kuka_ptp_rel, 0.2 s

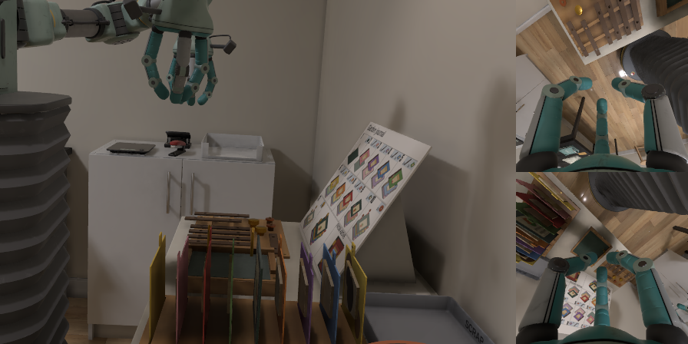R joints 99 22 -74 112 -113 122 132, 385 -33 1126, -8 10 -99, -16 98 11, 17, tips 0 -17 146, 14 8 146, -14 8 146. L joints 99 65 -80 116 -127 132 -86, 409 345 1096, 0 0 -100, 0 -100 0, 34, tips 0 25 146, 22 -13 146, -22 -13 146. Torso joints 401. Base. Camera 414 -905 1168, 12 98 -18, 99 -11 6

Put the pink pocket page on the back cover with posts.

R: PTP_REL {A1 -4.32, A2 4.33, A3 2.09, A4 0.45, A5 2.90, A6 -4.21, A7 -9.44}
R: GRIP(17.2)
L: GRIP(34.7)
